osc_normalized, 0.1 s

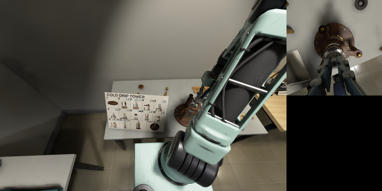R 381 -245 999, 0 0 -100, -18 -98 0, 14. Base. Camera -8 132 1575, 58 -2 -82, -4 -100 0

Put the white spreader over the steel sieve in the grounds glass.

[0.003, -0.001, -0.016, 0.000, 0.000, 0.000, 0.90, 0.000, 0.000, 0.000]
